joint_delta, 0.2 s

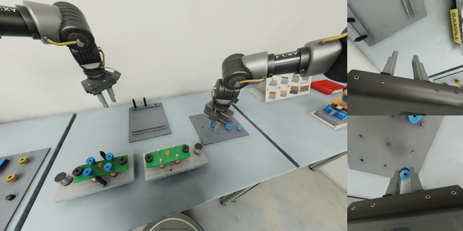R joints 118 22 -120 107 -65 19 38, 512 -183 926, 0 0 -100, -72 -69 0, 21. L joints 132 29 -129 93 -73 35 -146, 550 299 1040, 0 0 -100, -92 39 0, 34. Torso joints 651. Base. Head 1 43. Camera 133 1 1352, 73 1 -68, 2 -100 0

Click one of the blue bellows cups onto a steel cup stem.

R528478540535484527561479 L500501500501500500500500 E499500
